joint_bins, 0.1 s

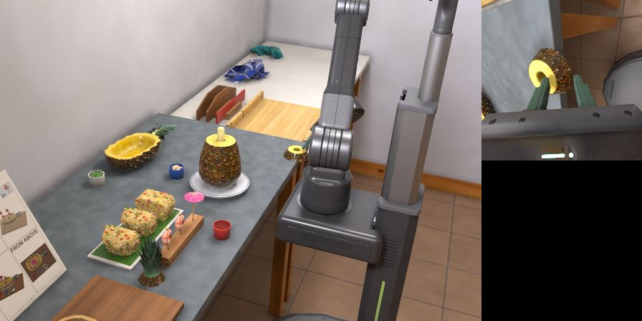R joints 82 46 103 56 41 -39, 197 -379 883, 56 -1 -83, -83 1 -56, 37. Torso joints 513. Base. Camera -180 1444 1807, 29 -83 -47, -93 -35 4

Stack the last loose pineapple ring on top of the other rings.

140 138 125 143 146 105 87 128 128 128 128
